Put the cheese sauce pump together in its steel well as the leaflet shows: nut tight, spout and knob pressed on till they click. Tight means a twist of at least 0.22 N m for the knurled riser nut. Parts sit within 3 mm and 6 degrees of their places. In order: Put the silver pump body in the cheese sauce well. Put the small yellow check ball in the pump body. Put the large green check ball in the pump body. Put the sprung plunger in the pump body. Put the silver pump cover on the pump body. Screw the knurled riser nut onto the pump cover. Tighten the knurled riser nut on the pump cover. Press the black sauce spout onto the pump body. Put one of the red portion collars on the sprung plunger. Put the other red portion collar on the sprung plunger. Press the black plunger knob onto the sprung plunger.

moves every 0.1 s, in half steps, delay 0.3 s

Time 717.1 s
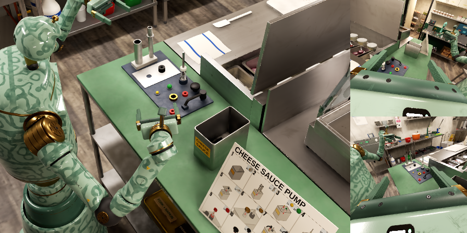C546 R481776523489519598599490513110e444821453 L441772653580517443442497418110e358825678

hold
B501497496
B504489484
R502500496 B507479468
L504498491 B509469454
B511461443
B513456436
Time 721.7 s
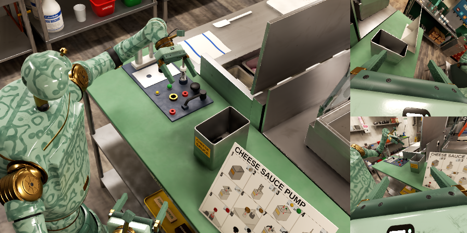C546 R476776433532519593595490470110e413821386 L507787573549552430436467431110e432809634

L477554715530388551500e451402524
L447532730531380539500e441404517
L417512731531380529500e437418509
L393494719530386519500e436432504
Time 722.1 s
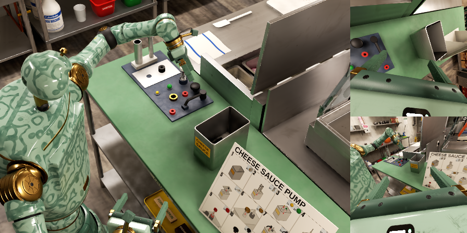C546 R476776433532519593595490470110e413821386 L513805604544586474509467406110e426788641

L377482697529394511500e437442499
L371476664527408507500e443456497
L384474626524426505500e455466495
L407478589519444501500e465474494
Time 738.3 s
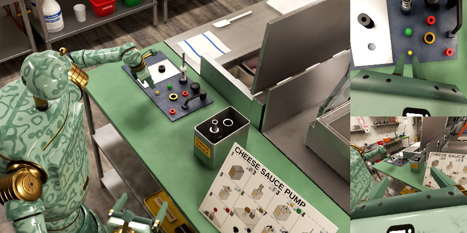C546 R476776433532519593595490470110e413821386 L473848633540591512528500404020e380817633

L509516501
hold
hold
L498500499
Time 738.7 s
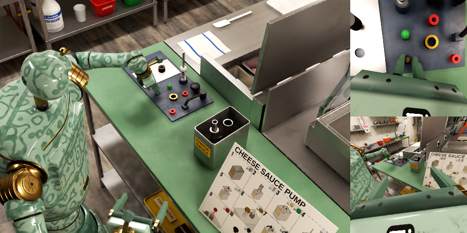C546 R476776433532519593595490470110e413821386 L479858633540591512529500404020e384817634

L498504499
L499506502
L499506502
L500500500
hold
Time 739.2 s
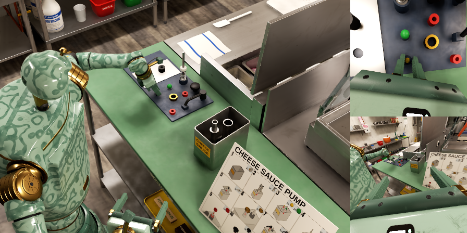C546 R476776433532519593595490470110e413821386 L479859632540591512528500404020e384817634

hold
hold
hold
hold
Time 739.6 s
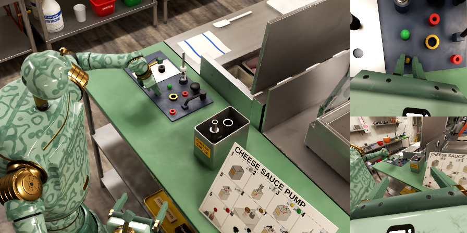C546 R476776433532519593595490470110e413821386 L479859632540591512529500404020e384817634

L500500500500500500480
L500498500
hold
L498498499501502498500
hold
L499498502500500500500
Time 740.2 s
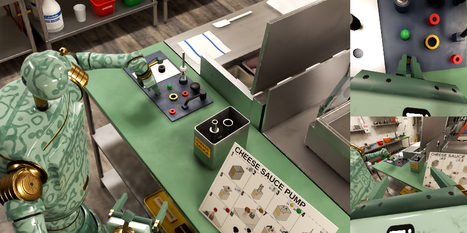C546 R476776433532519593595490470110e413821386 L479859632540591512529500404012e384817634

hold
L500500500
hold
L500498500
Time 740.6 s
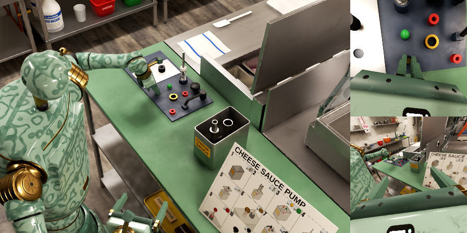C546 R476776433532519593595490470110e413821386 L479859633541591512528500404012e384817634

L501480498
L503460495500502500500
L515446472500508500500
L532438444500514500500
L543440425500516500500
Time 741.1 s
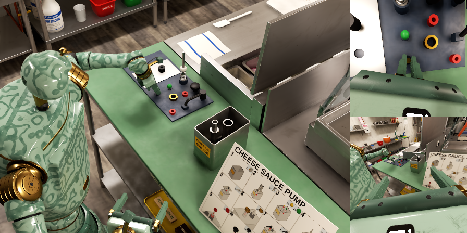C546 R476776433532519593595490470110e413821386 L479857632541591512528500404012e384817634

L549448414500516500500
L551452411498516499500
L552454409497516500500
L552454409497514500500
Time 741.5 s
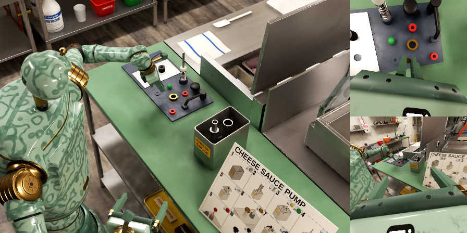C546 R476776433532519593595490470110e413821386 L485844622542591509520501402012e394810639

L551454411498514499500
L549454414498512499500e593346480
L550454416498510499500
L552456409497514500500
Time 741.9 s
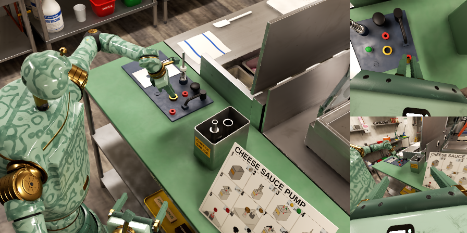C546 R476776433532519593595490470110e413821386 L496834602542591505509501400012e416793643

L553454408497518500500
L552456409497518498500
L551454411497518498500
L551454411498516499500
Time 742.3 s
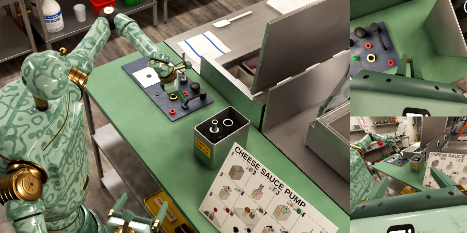C546 R476776433532519593595490470110e413821386 L507824583542591501500501400012e436761635

L551454411498516499500
L549458417498516499500e547478438
L544462428498514499500e539486445
L530472450498508499500e526492460
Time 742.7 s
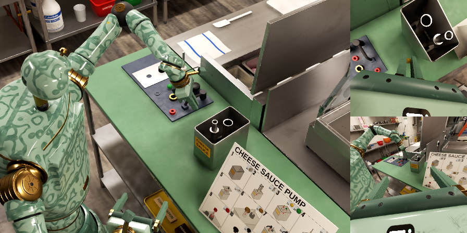C546 R476776433532519593595490470110e413821386 L518815563542591495487501401012e450749620

L518482471498504499500
L506492487498502499500
L502496497
hold
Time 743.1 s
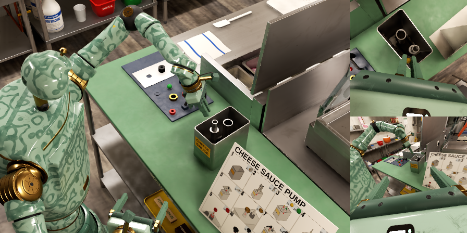C546 R476776433532519593595490470110e413821386 L527807547541591491477501403012e458744607

hold
hold
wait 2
L499500502
L498500503
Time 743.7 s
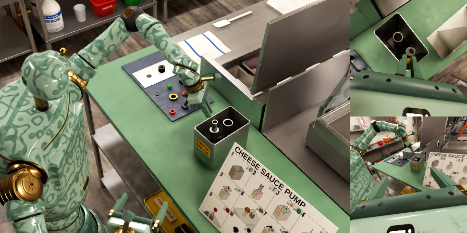C546 R476776433532519593595490470110e413821386 L528806545541591490477500403012e459744606

hold
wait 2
L510502493
L521506488
L526510487
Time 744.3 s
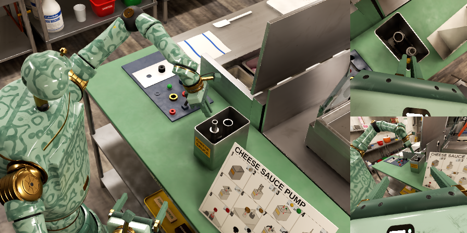C546 R476776433532519593595490470110e413821386 L528806546541591490477500403012e459744606

L524512487
L515516493
L507516497
hold
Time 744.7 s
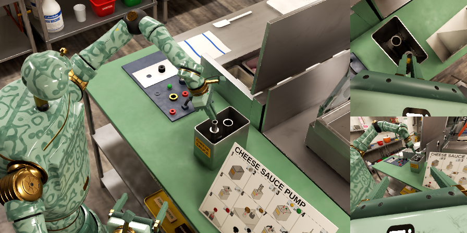C546 R476776433532519593595490470110e413821386 L533808543541591490476500403012e462745603

L500502500
hold
hold
L497498500500500500512
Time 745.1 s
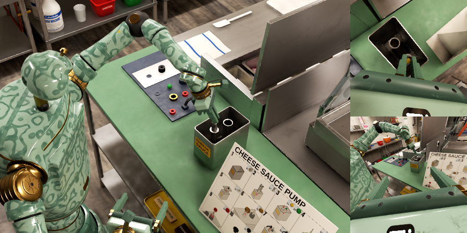C546 R476776433532519593595490470110e413821386 L534811542541591490476500403012e464747601

hold
hold
hold
hold
hold
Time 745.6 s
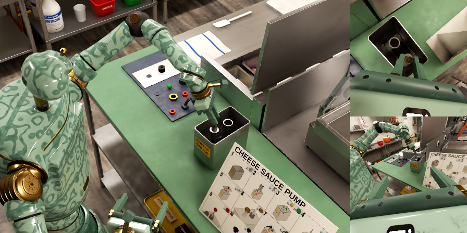C546 R476776433532519593595490470110e413821386 L534811542541591490476500403024e464746601

hold
hold
L490482503500498500512
L480466510500496500500
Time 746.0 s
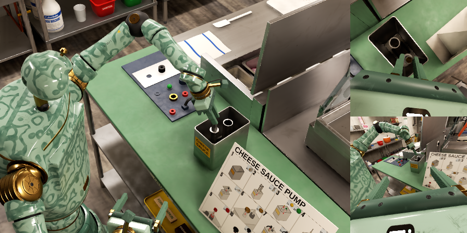C546 R476776433532519593595490470110e413821386 L534811542541591490476500403024e464746601

L464468536500488500500
L455484564500480500500
L453510580500476500500e458508563
L455530588500474500500
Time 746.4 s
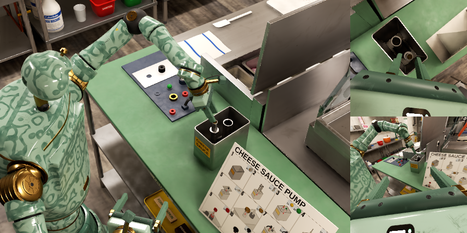C546 R476776433532519593595490470110e413821386 L531806544542591491479500402036e462744602

L456538589500474500500
L457540587502478501500
L457542587502480501500
L459542589502480501500
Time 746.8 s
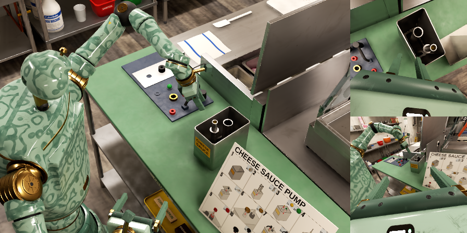C546 R476776433532519593595490470110e412821386 L521809562543590498498500400036e452745615

L459542589500480500500e444554558
L459542589500482500500e439568558
L459542589502480501500e438578552
L459542589502478501500
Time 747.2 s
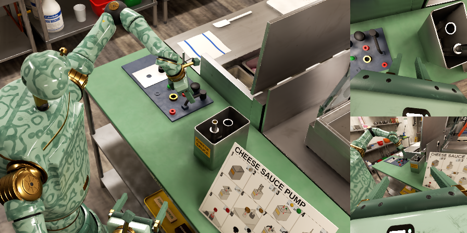C546 R476776433532519593595490470110e412821386 L513818582543590505513500401036e441753628

L458542590502476501500
L460542587502476501500
L459544586502474501500
L456546589502474501500e435604491
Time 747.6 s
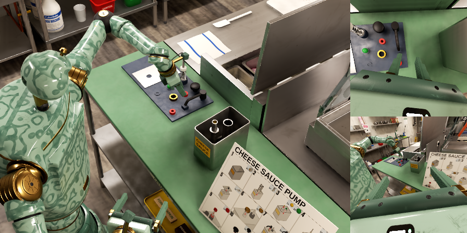C546 R476776433532519593595490470110e413821386 L504827601541590511528499404036e427771640

L455544591503474502500e432552496
L455540591503476502500e435520498
L461534583504478501500e441504500
L469528568503482500500e455504498
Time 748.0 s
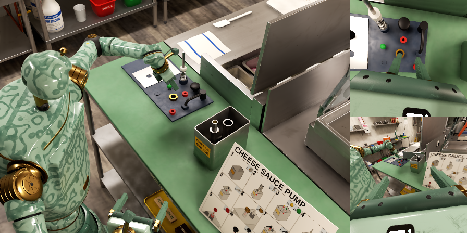C546 R476776433532519593595490470110e413821386 L495837620538591518545498411036e412802642

L479520547502488501500e471502499
L489510526502494501500e484496501
L494504513
hold
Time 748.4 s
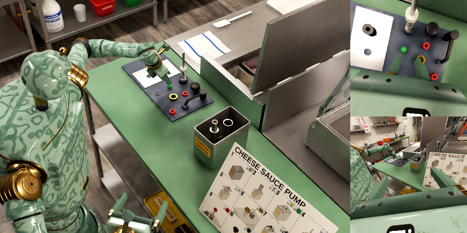C546 R476776433532519593595490470110e412821386 L488843635535591523557499418036e399805641

hold
hold
hold
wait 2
L501500498
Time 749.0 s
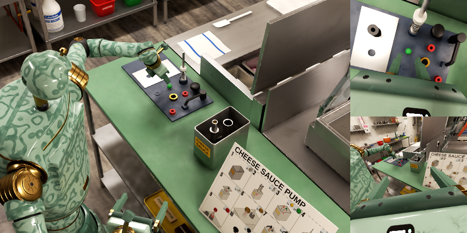C546 R476776433532519593595490470110e413821386 L487845638534591525559500419036e397805641

hold
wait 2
L505516503
L511534508
L515544513
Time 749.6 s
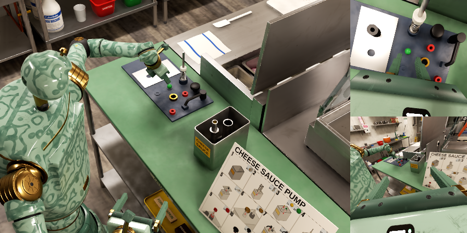C546 R476776433532519593595490470110e413821386 L487845638534591525559500419036e397805641

L515548513
L515542510
L511530508
L505516503
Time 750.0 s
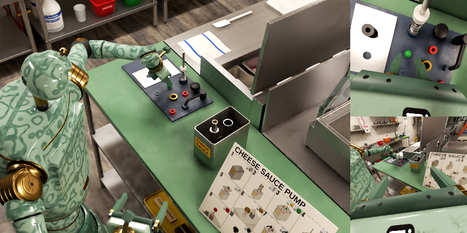C546 R476776433532519593595490470110e413821386 L489850639534591525559500419036e399806641

hold
hold
L499500502500498500464
hold
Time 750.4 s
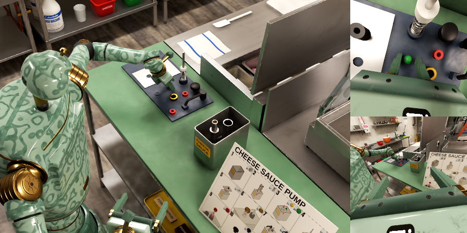C546 R476776433532519593595490470110e413821386 L492858642534591525559500419036e401807641

L500498500500500500500
hold
hold
hold
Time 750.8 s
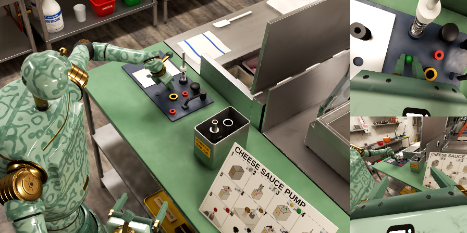C546 R476776433532519593595490470110e413821386 L492859642534591525560500420020e401807641

L501478498500502500500
L504456491500506500500
L518444468500514500500
L533442447500522500500
L544446428500528500500
L549450417500530500500
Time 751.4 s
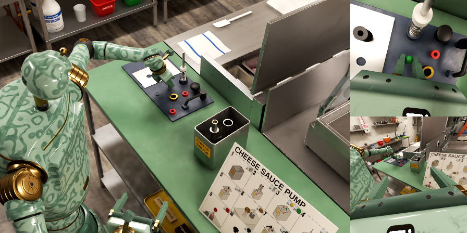C546 R476776433532519593595490470110e413821386 L492855641534591525558500419020e401806641

L550454413498530499500
L551456411497530500500
L551456414497528500500
L551456414498528499500e571396477
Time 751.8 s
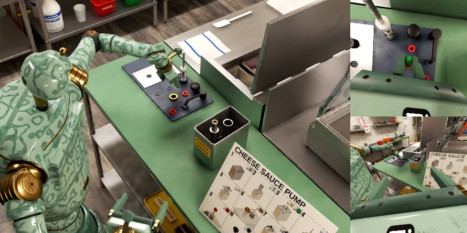C546 R476776433532519593595490470110e413821386 L501842626539590518541501409020e412796643

L551458414498528499500e568418467
L551458414498528499500
L551458411498528499500
L551456411498528499500
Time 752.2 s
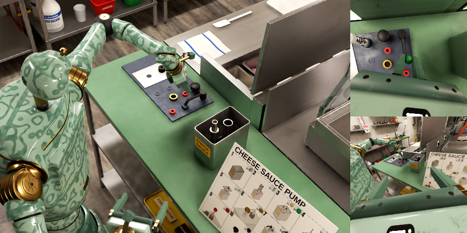C546 R476776433532519593595490470110e413821386 L512832607541591509520501402020e428773640

L550456413498528499500
L551456414498528499500
L553458412498528499500
L553460412498530499500
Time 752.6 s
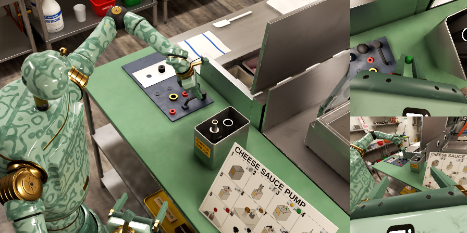C546 R476776433532519593595490470110e413821386 L523823587542591501499501400020e443759630

L548470419498530499500e547494448
L540486430498530499500
L525508454498522499500
L515520476498514499500
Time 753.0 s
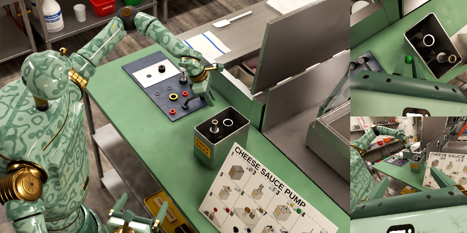C546 R476776433532519593595490470110e413821386 L534814568541591491477500403020e455751616

L507516490498508499500
hold
hold
hold
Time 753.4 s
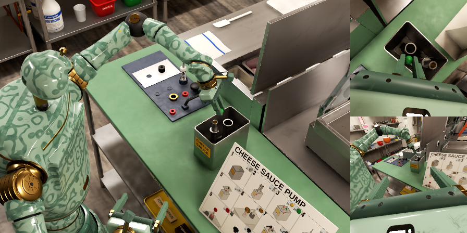C546 R476776433532519593595490470110e412821386 L540815556539591484461500408020e462753609

hold
L511506495
L523512489
L526518487500500497500
L525522489
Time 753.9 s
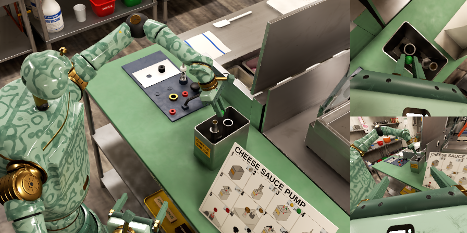C546 R476776433532519593595490470110e412821386 L541816556539591483460500408020e462754609

L517520493
L508518496
L501512498
hold
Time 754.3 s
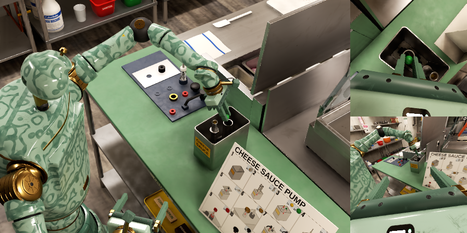C546 R476776433532519593595490470110e412821386 L546820553539590482460500408020e466756604

hold
hold
L500498500500500500513
hold
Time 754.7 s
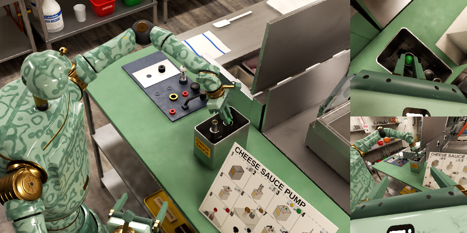C546 R476776433532519593595490470110e412821386 L547823553540590482460500408020e468757603

hold
hold
hold
hold
hold
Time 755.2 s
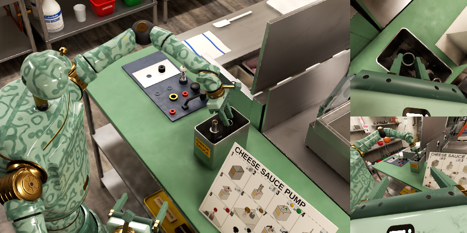C546 R476776433532519593595490470110e412821386 L548823553540590482460500408033e468757603

hold
L491480506500498500500
L480460515500494500500
L469450537500486500500
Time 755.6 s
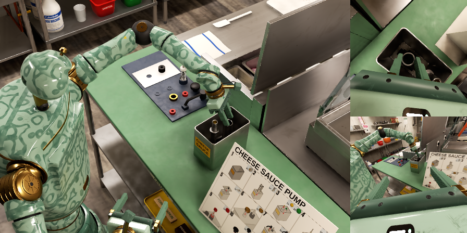C546 R476776433532519593595490470110e412821386 L548823553540590482460500408033e468757603

L460450560498478499500e454478551
L456460579500470497500e445484559
L458472590501466498500e442488557
L456478596500468500500e443498555
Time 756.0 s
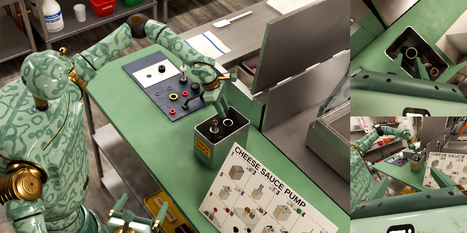C546 R476776433532519593595490470110e412821386 L543814558541590485467500406033e463753607

L456482599500470500500e439508558
L455488601500472500500e438518556
L455494601502474501500e441526551
L455500601502476501500
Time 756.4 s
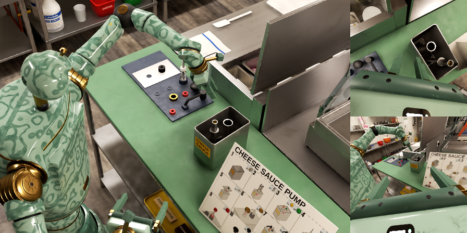C546 R476776433532519593595490470110e413821386 L533808578545589495490499400033e451751620

L455504601501476498500
L455508601503472500500
L456510599503466500500
L456514599503464500500
